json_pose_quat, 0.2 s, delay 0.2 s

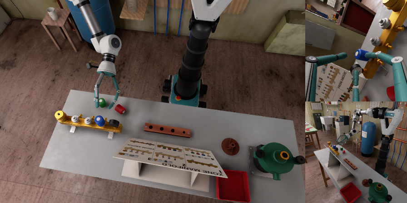R 502 -414 164, 93 3 -37, -37 13 -92, 55, tips 0 -34 199, 29 17 200, -29 16 199. Base. Camera 825 -108 947, -44 -9 -89, -18 98 -2
{"arm": {"position": [0.502, -0.414, 0.164], "rotation": [0.431, -0.551, 0.616, -0.362], "gripper": 0.055, "thumb": [0.000, -0.034, 0.199], "index": [0.029, 0.017, 0.200], "middle": [-0.029, 0.016, 0.199]}, "base": [0.000, 0.000, 0.000]}

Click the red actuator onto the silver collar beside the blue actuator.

{"arm": {"position": [0.464, -0.401, 0.151], "rotation": [0.349, -0.497, 0.741, -0.287], "thumb": [0.000, -0.035, 0.199], "index": [0.030, 0.016, 0.200], "middle": [-0.029, 0.017, 0.199]}}
